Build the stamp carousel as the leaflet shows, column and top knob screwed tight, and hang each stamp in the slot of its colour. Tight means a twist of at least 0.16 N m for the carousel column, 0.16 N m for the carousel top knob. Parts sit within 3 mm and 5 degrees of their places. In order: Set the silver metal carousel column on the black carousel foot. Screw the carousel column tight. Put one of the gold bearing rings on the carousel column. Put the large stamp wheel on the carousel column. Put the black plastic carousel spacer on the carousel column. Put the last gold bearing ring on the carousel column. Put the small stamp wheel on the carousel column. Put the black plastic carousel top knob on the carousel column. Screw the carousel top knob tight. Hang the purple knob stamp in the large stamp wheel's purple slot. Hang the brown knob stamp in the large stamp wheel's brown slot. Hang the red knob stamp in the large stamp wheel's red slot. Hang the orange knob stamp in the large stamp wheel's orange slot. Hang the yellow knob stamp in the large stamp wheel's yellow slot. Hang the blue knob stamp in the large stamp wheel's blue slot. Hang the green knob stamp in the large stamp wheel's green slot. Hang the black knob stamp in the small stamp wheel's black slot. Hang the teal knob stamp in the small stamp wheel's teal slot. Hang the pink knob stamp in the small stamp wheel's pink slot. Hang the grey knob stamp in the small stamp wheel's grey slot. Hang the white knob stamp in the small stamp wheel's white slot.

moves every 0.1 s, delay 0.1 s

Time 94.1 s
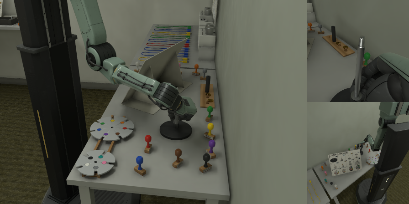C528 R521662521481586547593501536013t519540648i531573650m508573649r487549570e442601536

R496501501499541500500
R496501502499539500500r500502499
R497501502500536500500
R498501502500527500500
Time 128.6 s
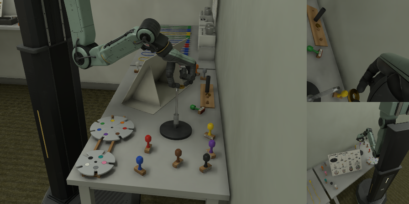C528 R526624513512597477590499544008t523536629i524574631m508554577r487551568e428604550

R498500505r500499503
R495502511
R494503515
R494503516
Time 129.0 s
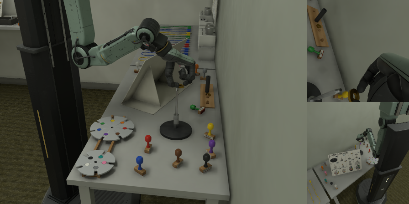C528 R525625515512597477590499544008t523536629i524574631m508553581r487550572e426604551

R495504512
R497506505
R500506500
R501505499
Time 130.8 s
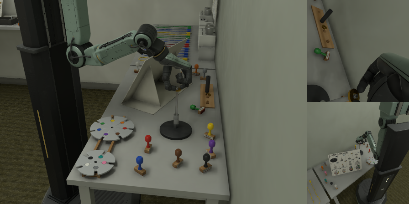C528 R523631520512597477590499544008t523536629i524574631m508553582r487550573e420604555

R500504500
R500503500
hold
hold
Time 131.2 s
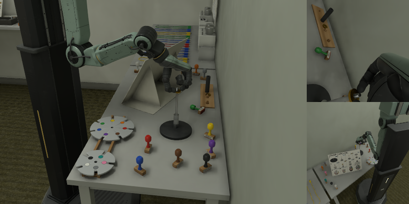C528 R523633520512597477590499544008t523536629i524574631m508553582r487550573e420604555

R500500500501500501500
R500503500507500503500
R501505499512500506500
R501507499515500508500
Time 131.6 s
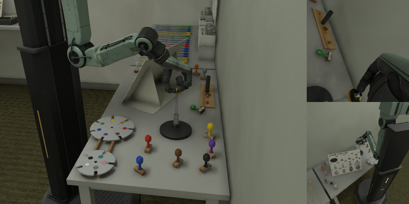C528 R522634520509598484590499544008t523536629i524574631m508553582r487550573e422604554

R501507499516500508500
R500507500517500508500t500503499i501496498r500500499
R500506500517500508500m500500499r500500498
R500507500517500508500t501504498i501495497m500501498r500501497
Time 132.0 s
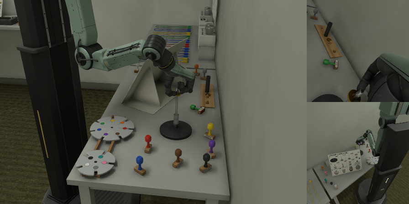C528 R522637520497600508590499544008t522536629i524574631m508553582r487550573e431604547

R500507500516500508500m500500497
R500508500516500508500t501505498m500500497r500501497
R500508501516500508500m500500497
R500508501514500507500m500501497r500501498
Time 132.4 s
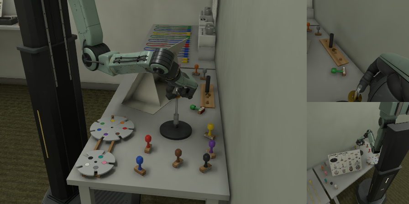C528 R522639521485593533590499544008t522535629i524574631m508553579r487551569e439602540

R500510501511500506500
R499520502506500503500
R499531502
R499534502500500500500
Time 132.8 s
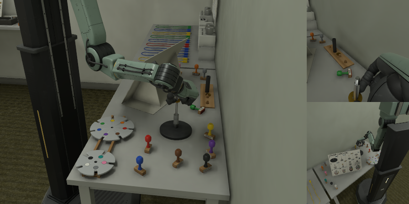C528 R522646521478586545590499544009t521535629i524574631m508554576r487552568e444600535

R500530502
R500522502
R499515502
R499510502
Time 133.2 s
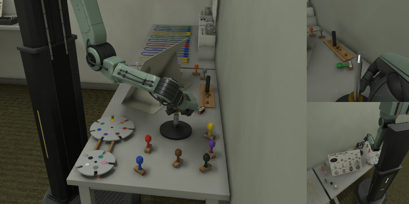C528 R522657521478586546590499544009t521535629i524574631m508554576r487552568e445600534

R500507502
R500505502
R500504502
hold
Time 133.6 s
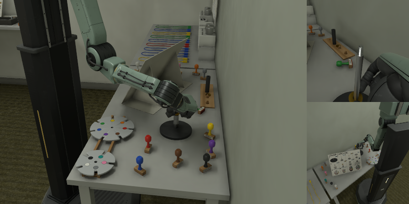C528 R522659521478586546590499544009t521535629i524574631m508554576r487552568e445600534

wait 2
Rt501503499i500497499
Rt500501500i500499500
Rt500499500i500501500
hold
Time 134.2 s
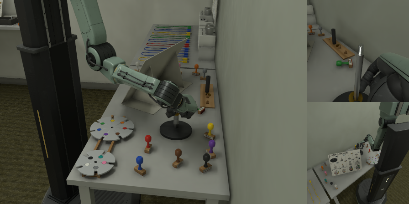C528 R522659521478586546590499544009t521535629i524574631m508554576r487552568e445600534

Rt500498500i500502500
Rt500498500i500502500
Rt500495500i499506500m500500501r500499501
Rt501493500i499509500m500499506r500498506
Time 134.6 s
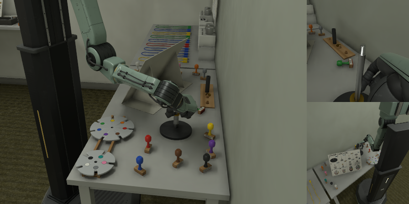C528 R522660522478586545590499544012t521534629i524576631m508554576r487552568e445600534

Rt501492501i499510500m500498509r500497508
Rt500496500i499506500m500498509r500498508
Rt500499499m500500507r500499506
hold
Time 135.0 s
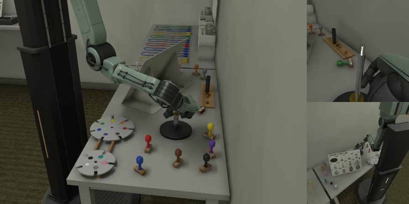C528 R522660522478587545590499544025t522525630i522586631m508552585r487548576e445600534

Rm500501503
Rr500500501
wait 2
R500500498
R502499495
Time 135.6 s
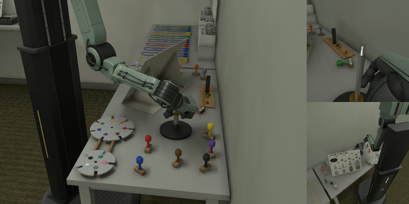C528 R522660522478587545590499544025t522525629i522587631m508553590r487548580e445600534

R505497489500501500500
R508495482500502500500
R508491480498508501500
R506485483496517502500
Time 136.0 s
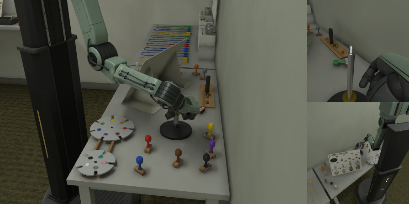C528 R524659517479586546590499543025t522525629i522587631m508553590r487548580e447598531

R501484490495522502500
R498486497495520501500
R498491500497514501500
hold
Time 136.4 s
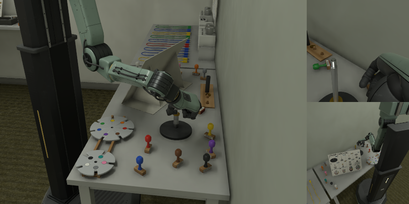C528 R526652512490589544599504516025t522525629i522587631m508553590r487548580e440601536

hold
R501501500500500500500
hold
hold
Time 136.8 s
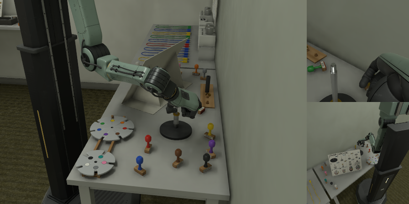C528 R526652512491589544599504511025t522525629i522587631m508553590r487548580e438602538

hold
hold
B500500496
B500500488
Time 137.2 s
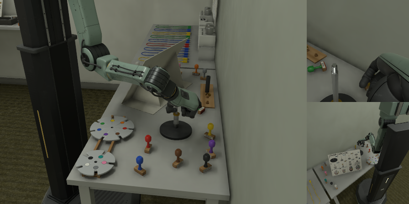C528 R526651512492589544599504510025t522525629i522587631m508553590r487548580e438602538

R499500500 B500500478
R499500499 B500500469
B500500462
B500500455
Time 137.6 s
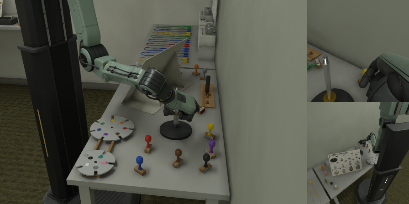C528 R523652507494590544600504506025t522525629i522587631m508553590r487548580e437602536

B500500449
B500500444
R499500499 B500500440
B500500437
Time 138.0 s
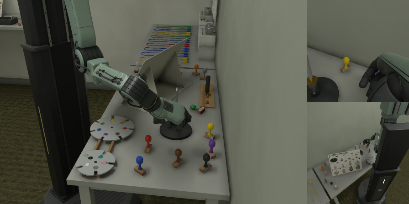C528 R512652487501589545599504489025t522525629i522587631m508553590r487548580e432602532

B500500435
B500500434
B500500436
B500500438
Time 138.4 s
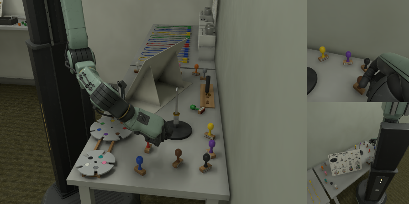C528 R494652467510589544595504470025t522525629i522587631m508553590r487548580e425602527

B500500441
B500500446
B500500451
B500500457
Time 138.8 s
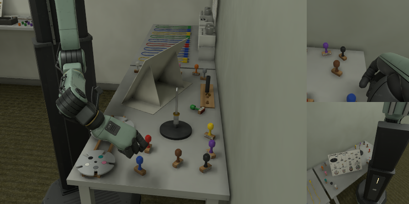C528 R475652453518589541588504453025t522525629i522587631m508553590r487548580e418602524

R501499501 B500500465
B500500473
B500500481
B500500490
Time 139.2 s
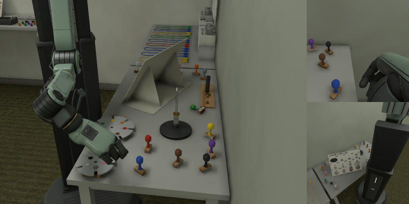C528 R463651446522589539582504443025t522525629i522587631m508553590r487548580e414602522

R501501500 B498500498
B492500501
B482500501
B473500500
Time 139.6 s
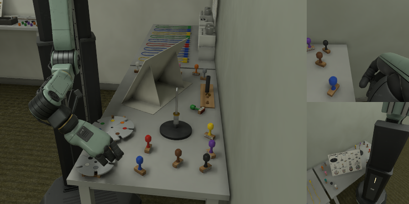C528 R461652446523589539581504442025t522525629i522587631m508553590r487548580e412602524

B464500500
R499498503 B457500500
B451500500
B446500500
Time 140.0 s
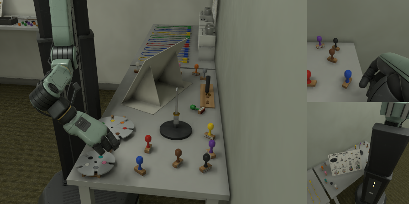C528 R456652461523589539581504442025t522525629i522587631m508553590r487548580e408602538

B443500500
B441500500
B440500500
B441500500
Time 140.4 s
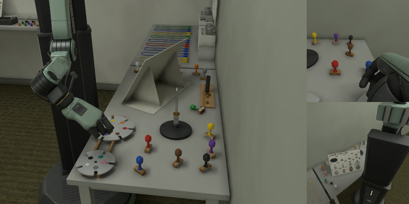C528 R448652484523589538581504442025t522525629i522587631m508553590r487548580e400602562

B444500500
B448500500
B453500500
B460500500
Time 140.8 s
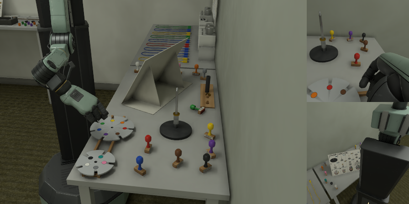C528 R440651508523590538581504442025t522525629i522587631m508553590r487548580e392602585

B468500500
B477500500
B486500500
hold
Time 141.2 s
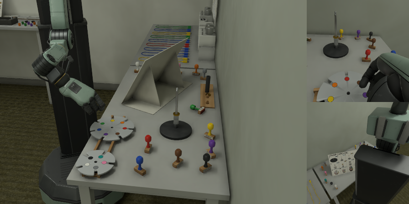C528 R435651522523590538581504442025t522525629i522587631m508553590r487548580e388602599

hold
hold
hold
hold
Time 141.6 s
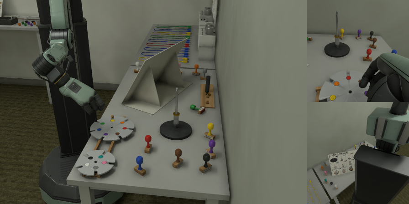C528 R435652523523589538581504442025t522525629i522587631m508553590r487548580e387602601

hold
hold
hold
hold
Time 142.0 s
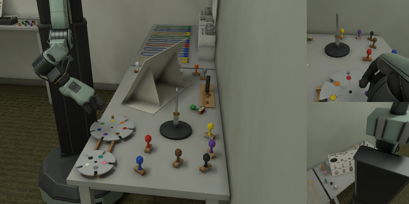C528 R435651523523589538581504442025t522525629i522587631m508553590r487548580e387602600

Rt501497505i500505507m500500506
Rt500487516i501518517m499505526
Rt499473519i503530517m498531550
Rt499469513i507529510m499560552
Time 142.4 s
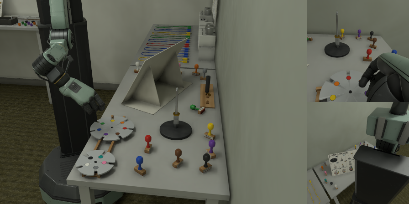C528 R435651523523589538581504442033t523521636i522594640m508552599r487548580e387602600

Rt499477504i506515503m499566531
Rt498489499i505503500m503538508
Rt498495498i503503499m502519499
Ri502504499
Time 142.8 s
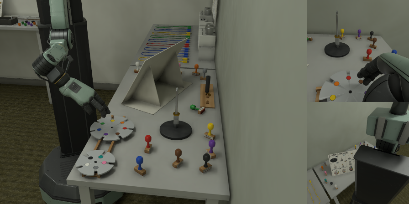C528 R435652523523589538581504442111t521489648i529622650m506619651r487548580e387602600

hold
Rt500499500
R500500500500501500500t500507502i500496501m500498500
R499501501500507502500t500511502i500492501m500494500
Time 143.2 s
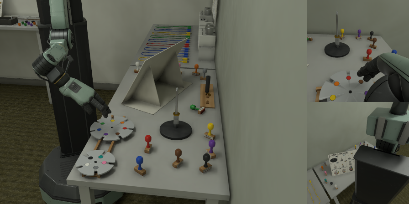C528 R435652523523589538581504442115t519487647i531626649m508626650r487548580e387602600

R499502501499515504500t500514501i500490500m500491500
R499502501499522505500t500512500i500490500m500490500
R498502502500527506500t500510500i500491500m500490500
R498503502500528506500t500509500i500490500m500489500
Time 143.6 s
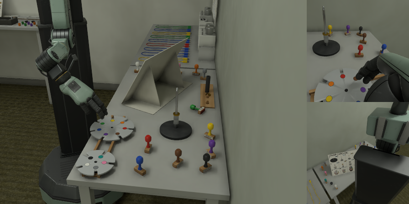C528 R435652523526591533567508426094t520502649i531614650m508617650r487548580e387603609

R498503502500526506500t500510500i500489500m500489500
R498502501501525506500t500511500i500489500m500489500
R499502500502524505500t500510500i500489500m500489500
R499503501502523505500t500508500i500490500m500489500
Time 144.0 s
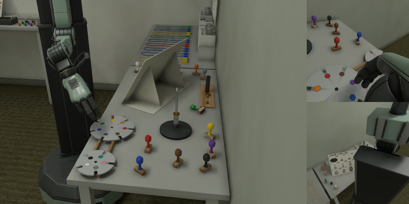C528 R434653523529593523531513406069t520514649i531600650m508603650r487548580e386604621

R499503501502522505500t500501500i500495500m500495500
R499503501503522504500t500502500i500497500m500495500
R499502500503522504500i500498500m500499500
R499502500504523504500t500511498i500494499m500495499r500500498
